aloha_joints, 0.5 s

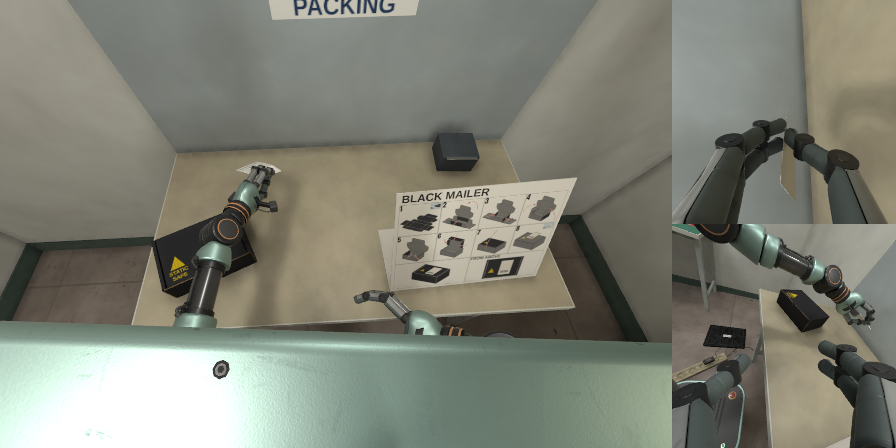R joints -53 4 138 65 -70 -21, 203 -46 1020, 26 85 -46, 92 -6 39, 75, tips 0 -46 145, 12 45 146, -12 46 147. L joints -6 4 93 49 -20 -47, 595 206 963, 93 -24 -29, -28 7 -96, 0, tips 0 7 145, 12 -5 146, -12 -6 146. Torso joints 851. Base. Head 2 62. Camera 114 2 1593, 47 1 -88, 3 -100 0
[-0.108, 0.073, 1.621, 0.857, -0.343, -0.828, 0.00, 0.000, 0.007, 0.145, 0.012, -0.005, 0.146, -0.012, -0.006, 0.146, -0.927, 0.067, 2.413, 1.133, -1.228, -0.372, 0.59, 0.000, -0.046, 0.145, 0.012, 0.045, 0.146, -0.012, 0.046, 0.147, 0.851, 0.000, 0.000, 0.000, 0.032, 1.084]

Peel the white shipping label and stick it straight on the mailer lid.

[-0.106, 0.073, 1.619, 0.855, -0.342, -0.827, 0.00, 0.000, -0.002, 0.140, 0.012, 0.002, 0.143, -0.012, 0.000, 0.143, -0.925, 0.066, 2.413, 1.132, -1.230, -0.371, 0.59, 0.000, -0.047, 0.145, 0.012, 0.046, 0.146, -0.012, 0.046, 0.146, 0.851, -0.016, -0.004, 0.087, 0.032, 1.083]
